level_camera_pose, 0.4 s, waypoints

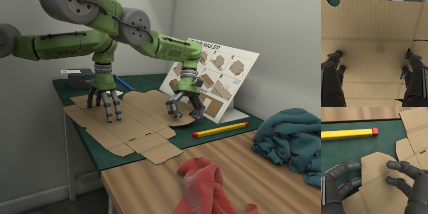R 122 349 758, -1 87 -49, -92 -21 -34, 46, tips 19 -31 130, 18 31 131, -18 31 131, -18 -31 131. L -179 357 787, 0 100 1, -68 0 74, 126, tips 18 75 146, 18 -75 146, -18 -75 146, -18 74 146. Base. Camera 371, 4 38 93, 100 -9 0
R530587439499587451408479466046t500500500i500500500m500500500r500500500 L455589447500600501432500574126t500500500i500500500m500500500r500500500 B500500500

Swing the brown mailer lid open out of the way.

R530588437513586451422479441028t500508498i500500499m500500499r500500499 L455593447500600500432500573118t499492503i500504502m500503502r500494503
